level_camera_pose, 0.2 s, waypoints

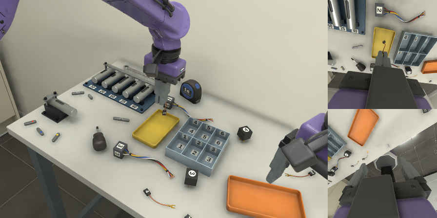R 231 328 216, 0 100 0, 58 0 -82, 94. L 28 436 578, -1 100 -2, 85 -1 -52, 3. Base. Camera 544, 5 63 77, 100 -8 0
R558582304500600500558500418094 L507609395499600498585499448003 B500500500

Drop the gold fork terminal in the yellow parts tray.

L506616394499600499585500447006
